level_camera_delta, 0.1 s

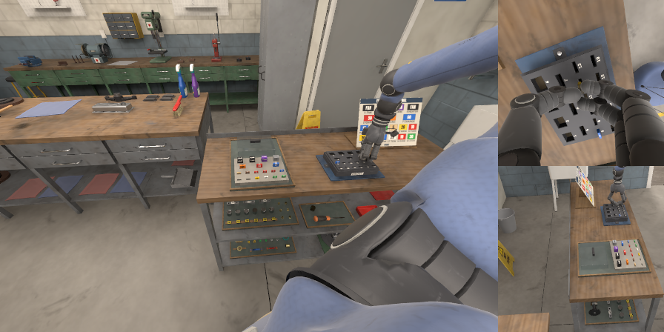R 557 539 693, 1 100 -2, -31 -2 -95, 0, tips 0 -11 159, 15 9 160, -15 5 159. Base. Head -37 40. Camera 612, 0 65 76, 100 0 0

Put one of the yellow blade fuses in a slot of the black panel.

R501502498505500499500t500504498i500497498m500500500 B500500500 E501500
